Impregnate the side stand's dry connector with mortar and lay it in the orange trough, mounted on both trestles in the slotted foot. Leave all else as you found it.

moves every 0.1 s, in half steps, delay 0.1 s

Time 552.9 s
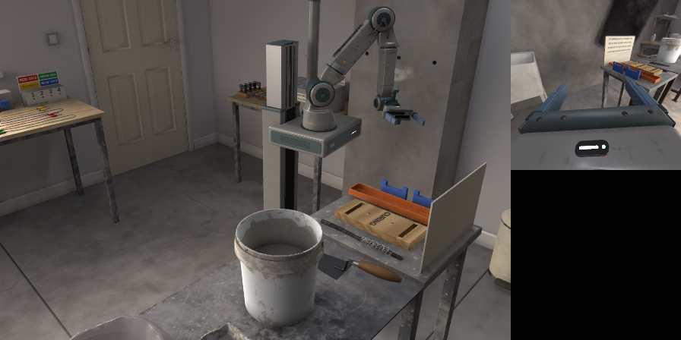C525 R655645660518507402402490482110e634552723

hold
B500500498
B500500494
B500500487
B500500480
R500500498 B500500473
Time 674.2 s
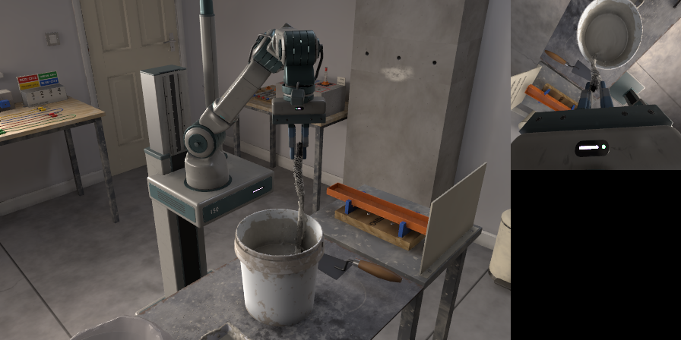C525 R524597474500600495400500503012e516553563

R437490512
R434486505
R435484497
R436484488
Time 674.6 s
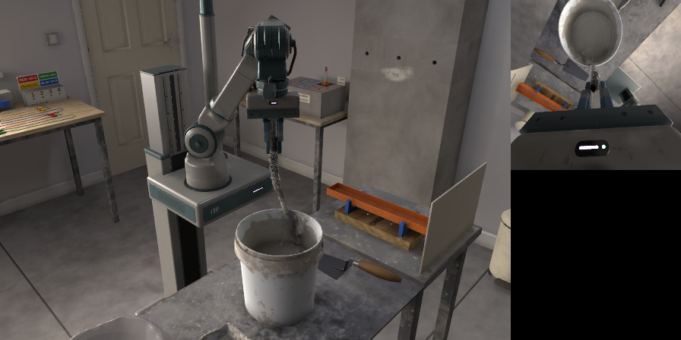C525 R510594475500600495400500503012e510548565

R441482478
R446480473
R461478479
R483478490
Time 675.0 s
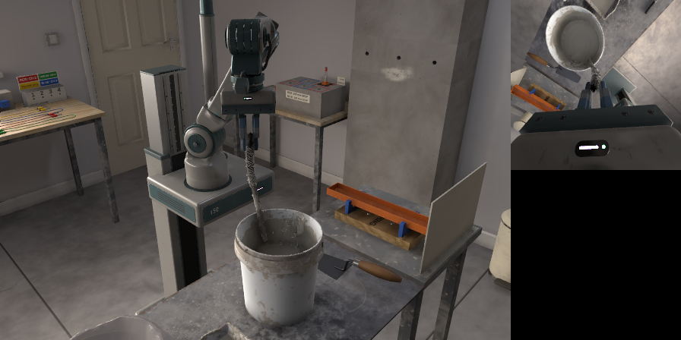C525 R499590471500600495400500504012e506547560

R511480509
R535482522
R552480527e517502524
R558482523
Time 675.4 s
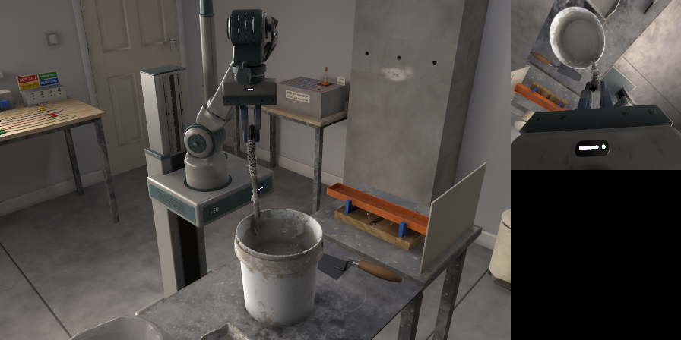C525 R504586474500600495400500503012e507547563

R556484509
R545486492
R528488470
R516490451
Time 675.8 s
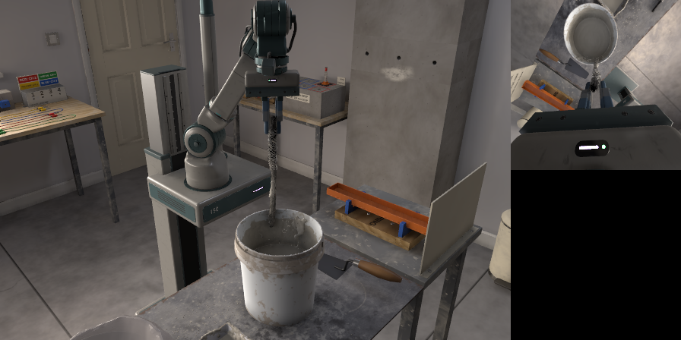C525 R514582473500600495400500503012e510550559

R506492441
R502492441
R500494456
R500496472
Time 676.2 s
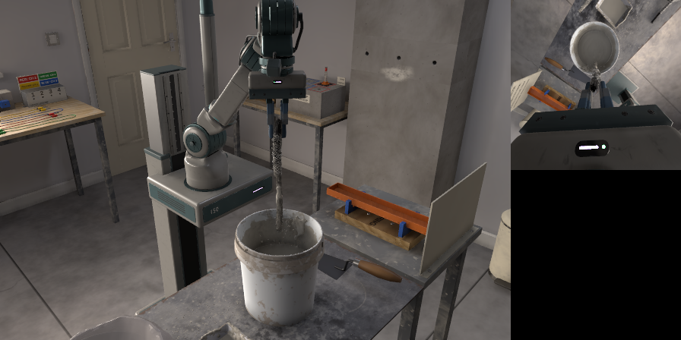C525 R515581461500600496400500503012e508556545

R500498486
R501500496498500500500
hold
hold
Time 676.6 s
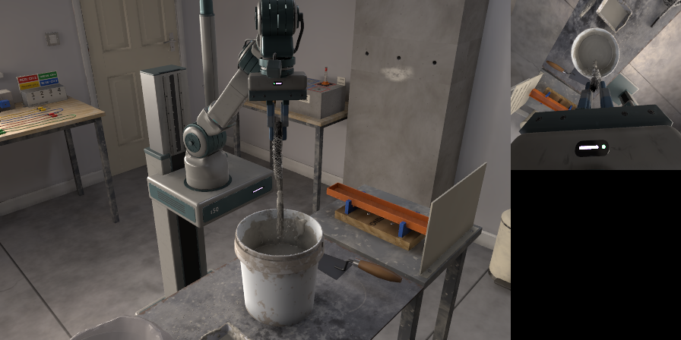C525 R515581459500600495400500503012e508557543

hold
hold
hold
hold
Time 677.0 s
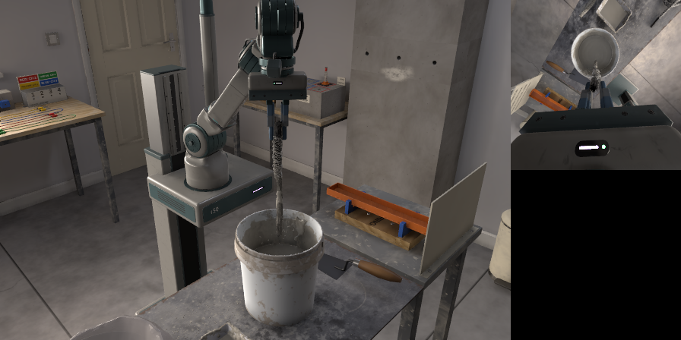C525 R515581459500600495400500503012e508556543

hold
R497504492
R492512483498500500500
R486522468496500499500
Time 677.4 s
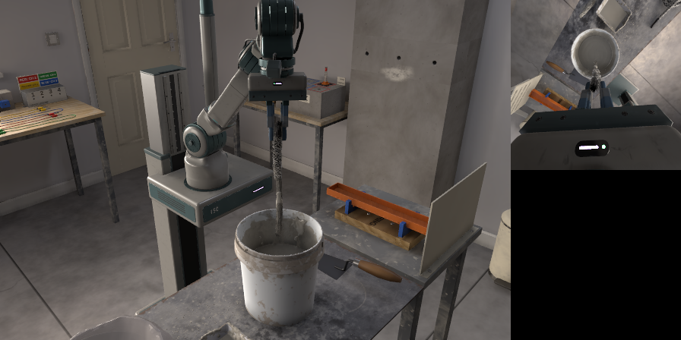C525 R514582458499600494400500503012e508557542

R480528456496500499500
R475532449494500501500
R474536445494500501500
R475536447494500501500
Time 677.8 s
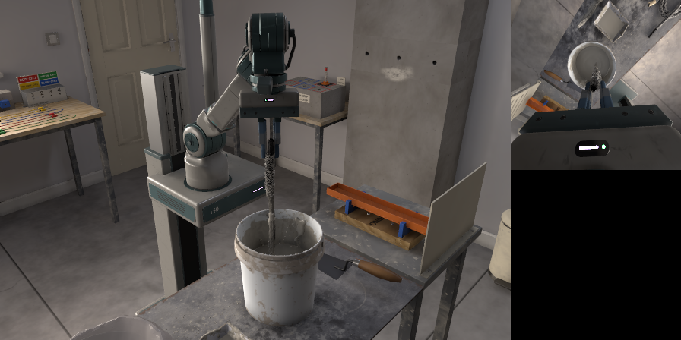C525 R509589447500600491400500503012e506561535

R471534447494500499500
R465530450
R460526457498500500500
R458520469
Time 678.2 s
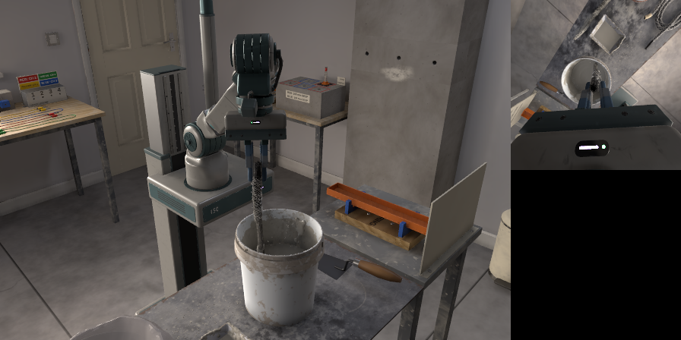C525 R502596437500599488400500503012e502565527

R458516487
R457508514
R461502538
R469498555
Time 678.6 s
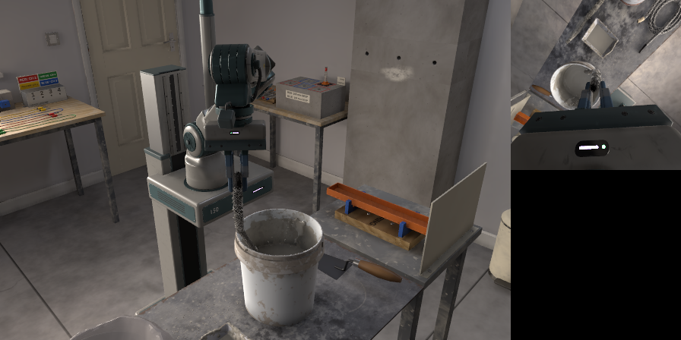C525 R493598439500599488400501503012e502562531

R476496562
R484494565
R495492565
R505488564
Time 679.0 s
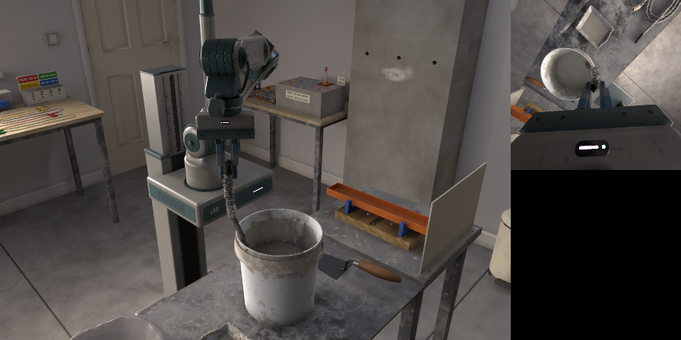C525 R490597452500599487400501503012e506554545

R510486557
R507482535
R499480506
R492480473
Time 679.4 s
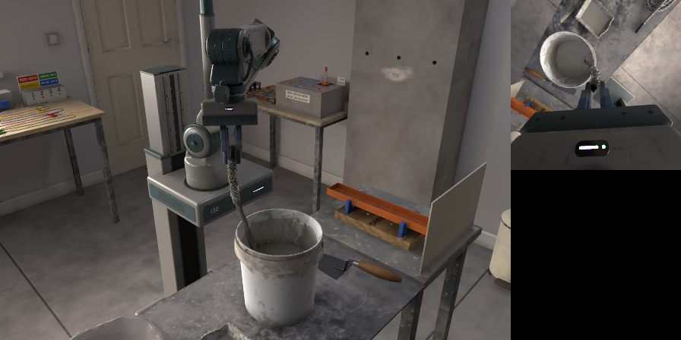C525 R491593460500599487400500503012e506550553

R487478451
R490478441
R495480444
R500482468
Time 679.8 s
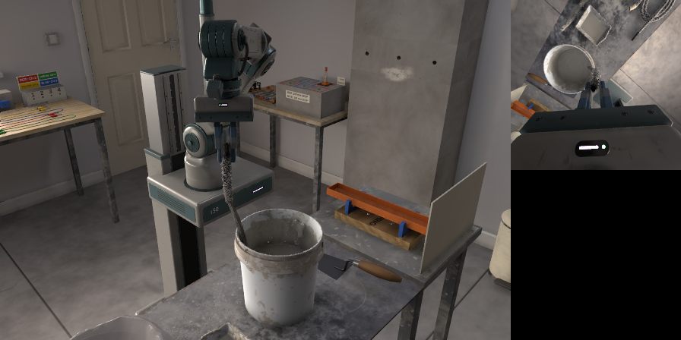C525 R489589449500599488400500503012e502555539

R499482496
R502482530
R505484552
R510484563
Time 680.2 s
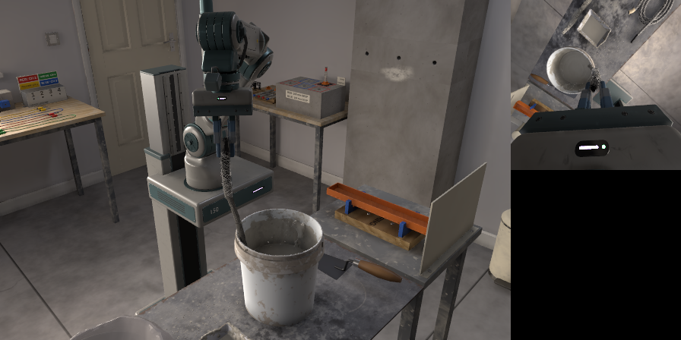C525 R489585453500599488400500503012e502553544

R518486560
R530488544
R542490525
R553492503
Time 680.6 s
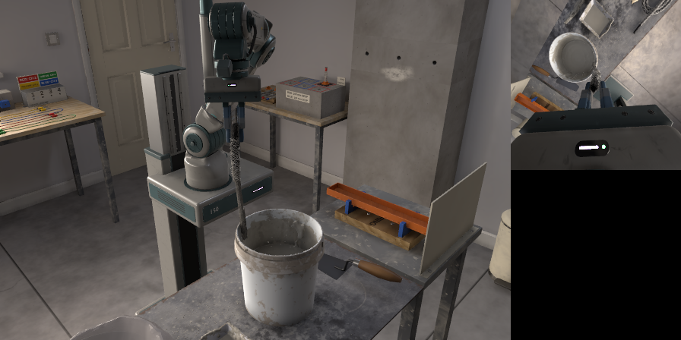C525 R496582463500599487400500503012e504549554

R559492488
R560492482
R556494482
R543496486
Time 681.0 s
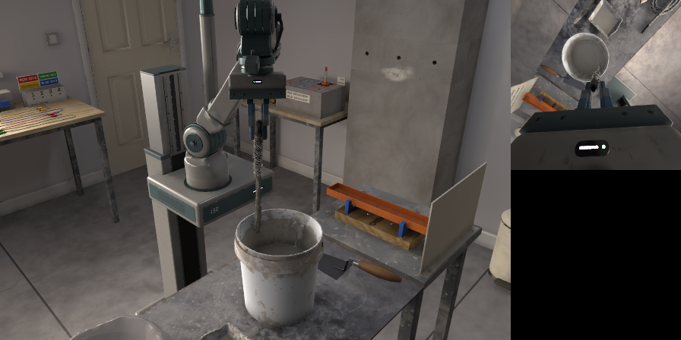C525 R508581460499599488400500503012e507553550

R529498490
R514498496
R504498499
hold
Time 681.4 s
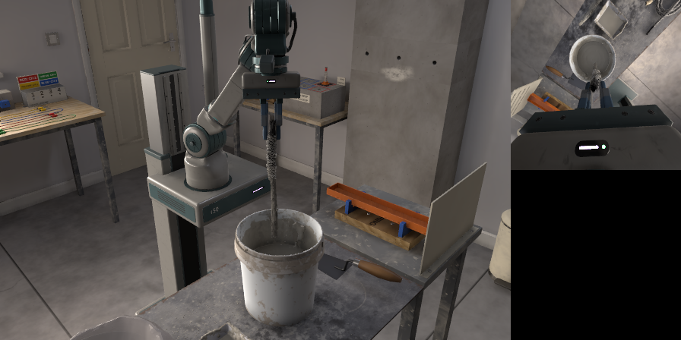C525 R512580458500599488400500503012e508554548

hold
hold
R500500500
hold
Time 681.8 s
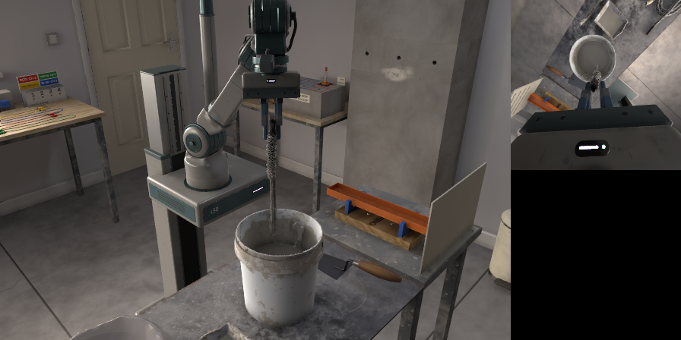C525 R512580458500599488400500503012e508554547

R500498500
R500492498498500500500
R501484496496500501500
R501476496494500499500
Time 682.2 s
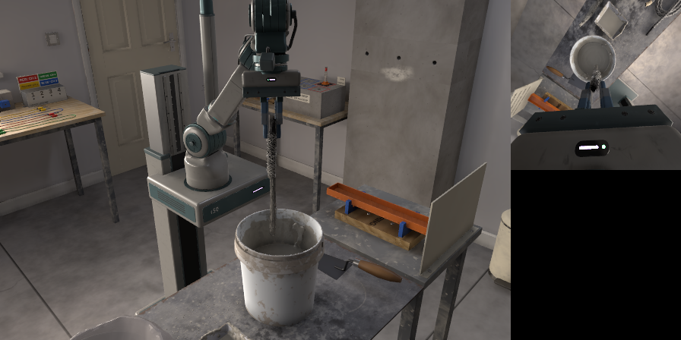C525 R512579458499599486400500503012e508554547

R506472497492500499500
R512468500490498499500
R525468503490494499500
R538466509488492500500
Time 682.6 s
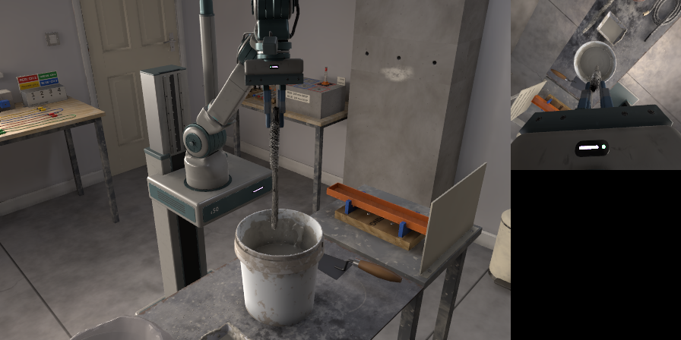C525 R515572458500598480400501501012e507553549

R550468515486488498500
R561468522486484498500
R574472526486482498500
R587478533486478498500
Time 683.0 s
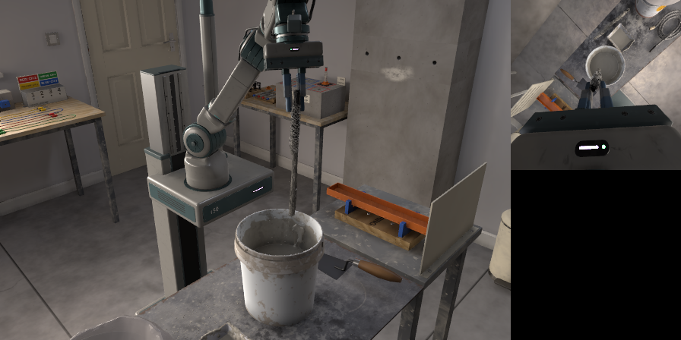C525 R528566462504595470400501490012e509551556

R600488541485476496500
R610496550487474496500
R614506553490472497500
R615514557492470499500
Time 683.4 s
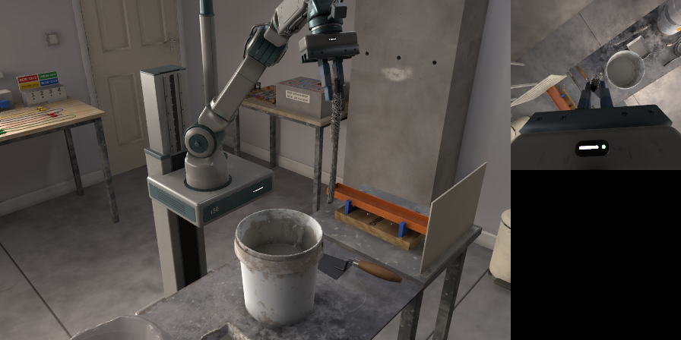C525 R551565472513592462404501471012e514551566

R613520560494472499500
R611526562496474499500
R609534564498476500500
R606540567500476502500
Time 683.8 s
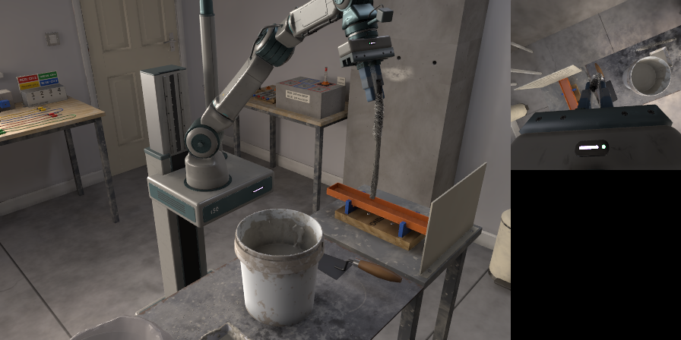C525 R575570485520591462412500453012e520553574

R602546565502478502500
R595554564504480503500
R587560561506484503500
R576564556506486503500
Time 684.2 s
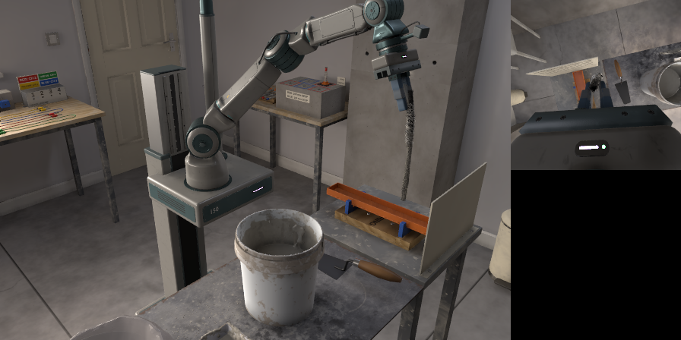C525 R596582498523592468420499440012e528559578

R565564548506486503500
R554560539506488503500
R545554532506492503500
R534548528504494503500
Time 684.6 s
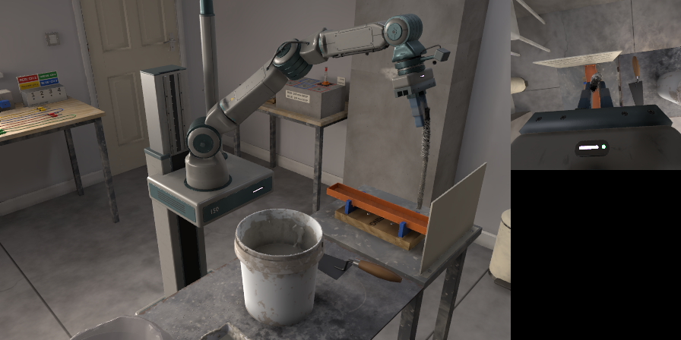C525 R609595507523594474425500434012e533565579

R525542519504494503500
R513536510
R506526503
R501518504
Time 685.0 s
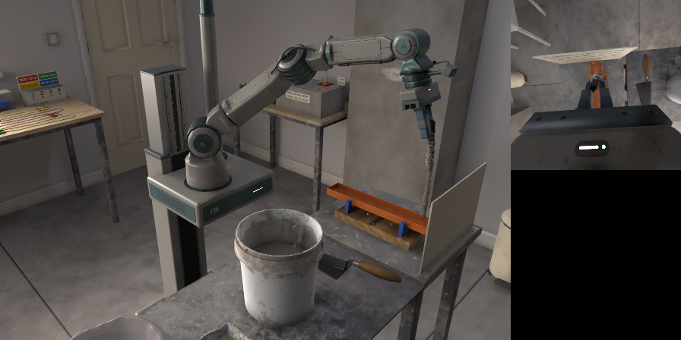C525 R612603510522595477427500432012e536568580

R500512502500500502500
hold
hold
hold
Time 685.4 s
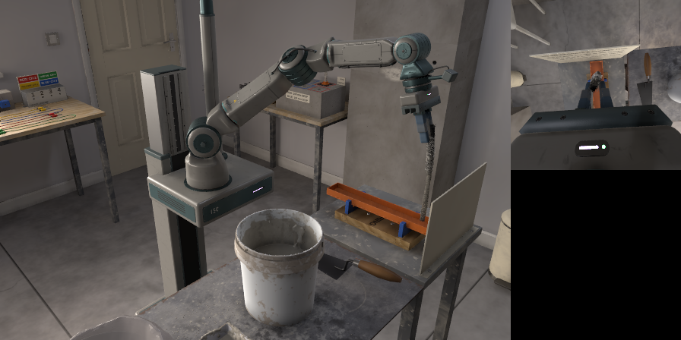C525 R613605510521595477427500432012e536569581

hold
hold
hold
R500498498
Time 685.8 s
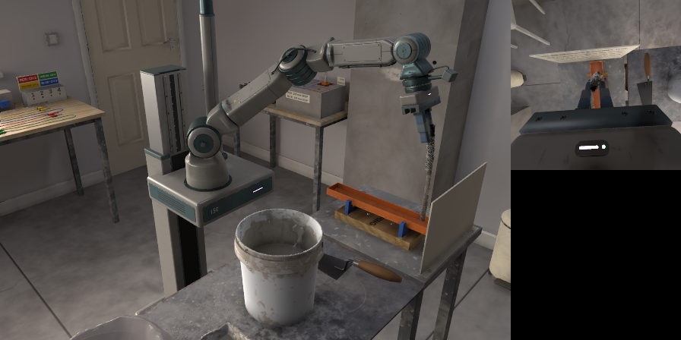C525 R613604510521595477427500432012e536569581

hold
hold
hold
hold
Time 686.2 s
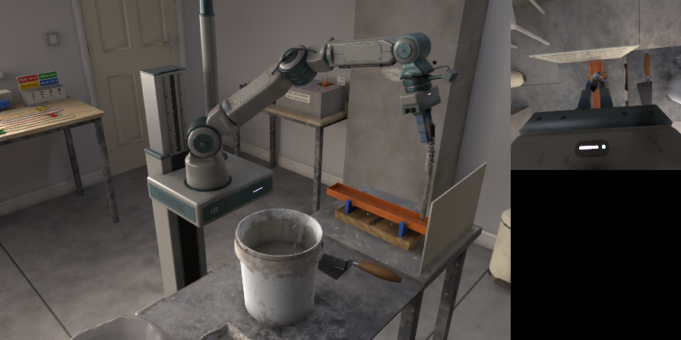C525 R613604510521595477427500432012e536569580

hold
hold
R500506500500500500507
R500514500500500498500
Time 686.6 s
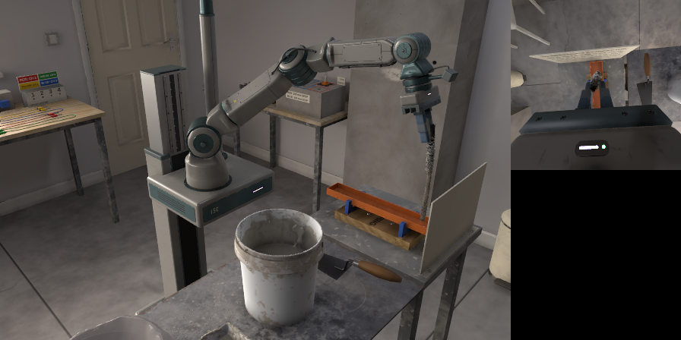C525 R613605510521595477427500432012e536569580

R498526502
R495534505498500498500e503502534
R491540509496500497500
R486542516496500497500
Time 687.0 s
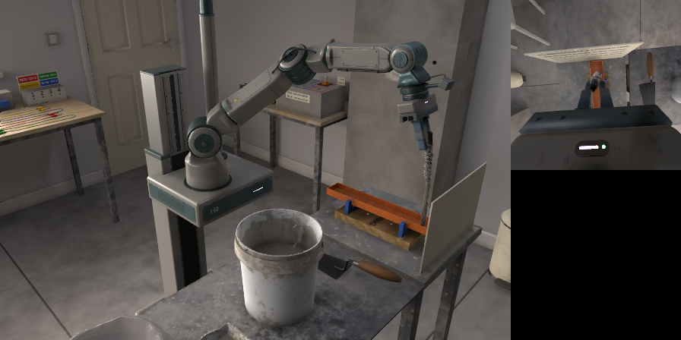C525 R612612511523594476427500432013e536568587

R479542521496500497500
R475542524496500497500
R473544528495500495500
R472542530493500495500
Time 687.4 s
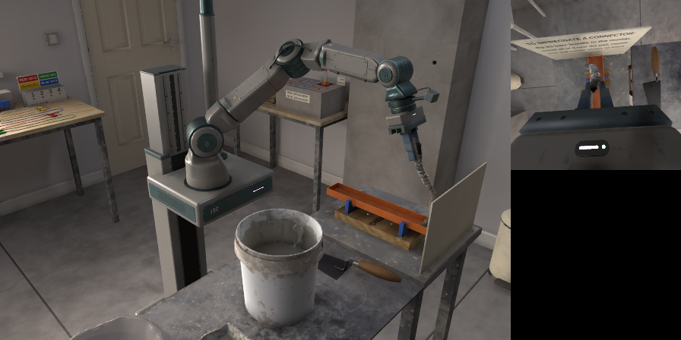C525 R607621516526592473427501432012e533565598

R468540533493500495500
R468540535493500495500
R468538533493500495500
R468538533493500493500
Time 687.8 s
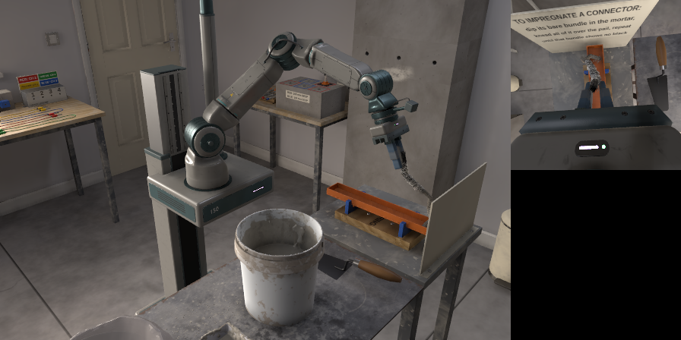C525 R600629523530590468427500431012e527562609

R468536533491502491500
R466534535491502491500
R466534535489500491500
R466534535489500491500
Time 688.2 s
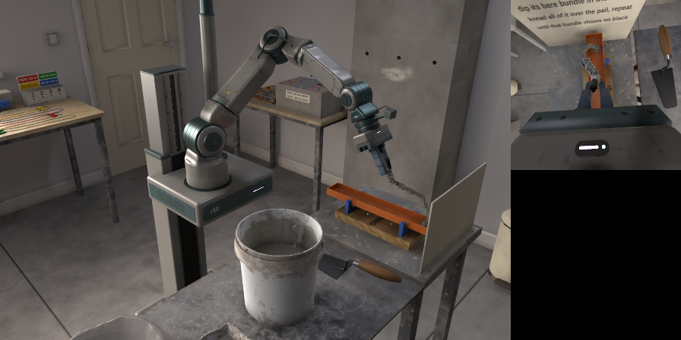C525 R593637530536585461427500432012e520558618

R466532535488500489500
R468532533488500489500
R472530530490500489500
R475530528491500491500
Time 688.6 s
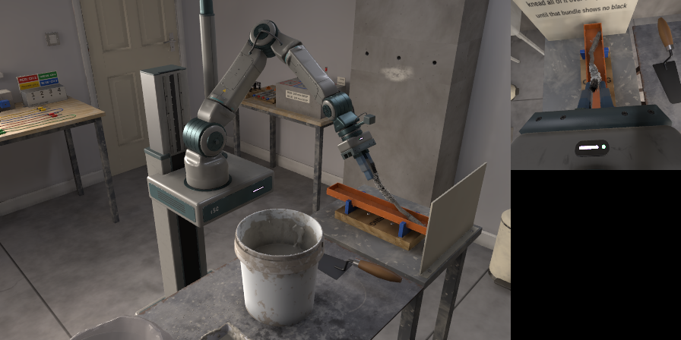C525 R587644538543578454427500432012e512554622

R475530526491500491500
R475532524491500491500
R475528522491500491500
R479524521491500491500
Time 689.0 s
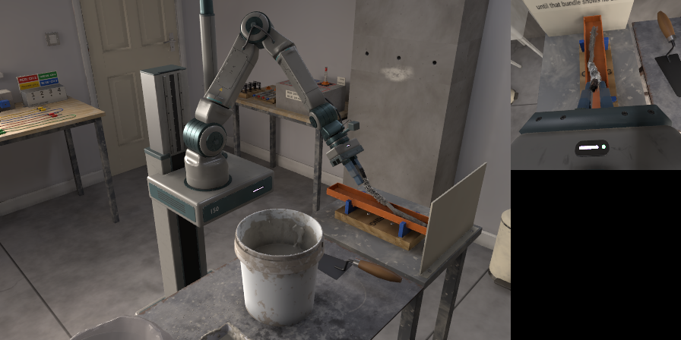C525 R581651543548572449427500432012e504545609

R485522520493500491500
R489524520493498495500
R490524515496498497500
R490524513497500496500
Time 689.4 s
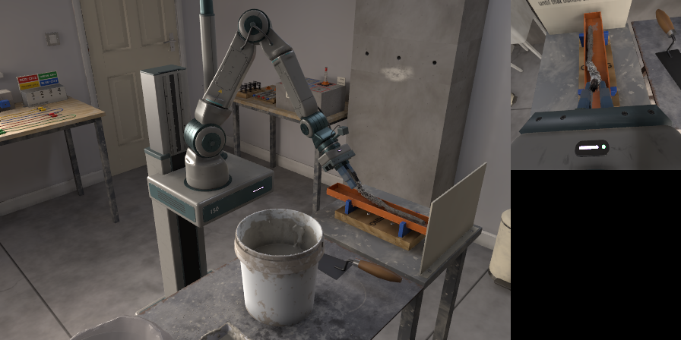C525 R578656547551567445427500431013e505544603

R489524512497500496500
R489522512
R493516509500500498500
R495510505500500498500
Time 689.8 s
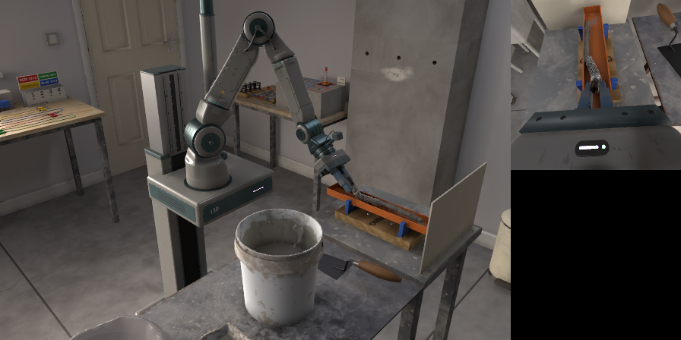C525 R576660549552565444427500432013e508545603

hold
R498502500
hold
hold
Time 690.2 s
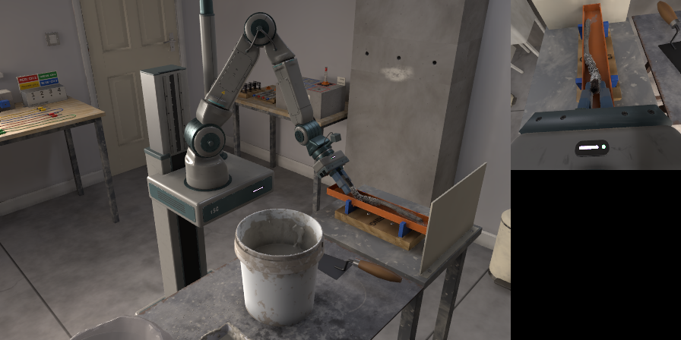C525 R576661549552564444427500432012e508546603

hold
R500500500500500500512
hold
hold
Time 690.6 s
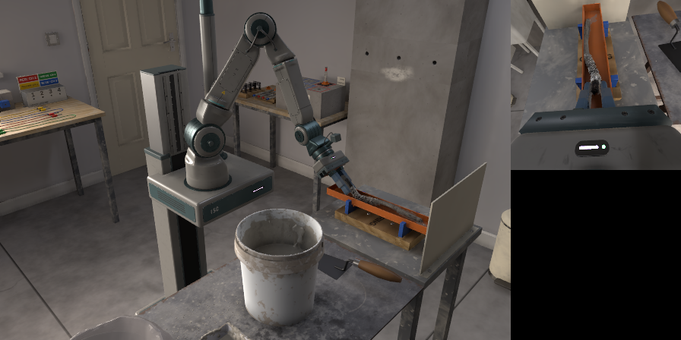C525 R576661549552564444427500432024e509546603

hold
hold
hold
hold
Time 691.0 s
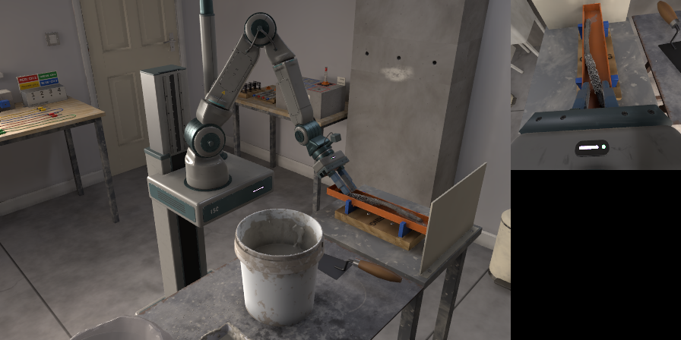C525 R576661549552564444427500432024e509546603

R500492500
R500482500
R500464498
R500450498
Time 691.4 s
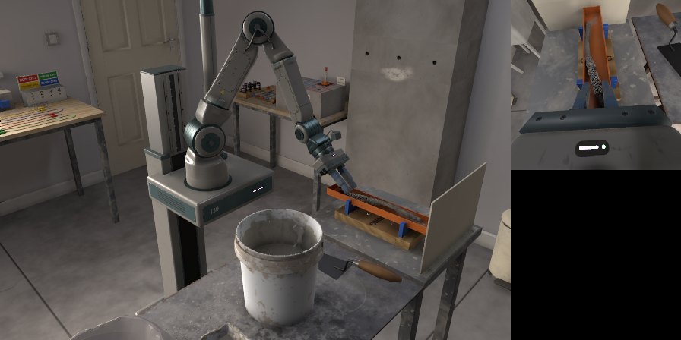C525 R576657549552564444427500432024e505543603

R507444491500500502500
R519444479503500504500e464486501
R532452465503500504500e485496506
R537462459505500505500e508506513
